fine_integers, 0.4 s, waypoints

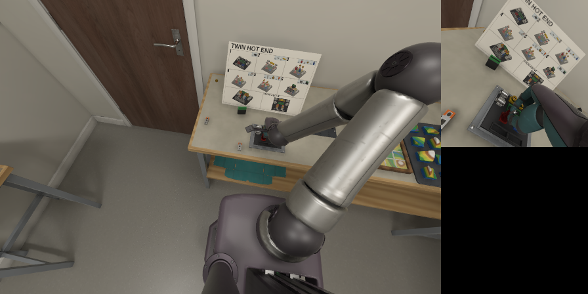R 483 19 64, 7 0 -100, 100 -5 7, 0, tips 15 38 124, 16 56 124, 7 45 64, -10 42 56, -22 42 51. Base. Camera 2 162 792, 46 7 -88, 14 -99 0
48307,1922,6441,22333,21346,796,0,1498,3762,12357,1624,5568,12429,658,4483,6407,-1023,4232,5650,-2201,4171,5132,0,0,0

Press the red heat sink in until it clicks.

48306,1866,7146,22433,21421,614,0,1494,3858,12323,1623,5494,12402,653,4472,6297,-1054,4264,5659,-2188,4167,5091,9,-26,-2
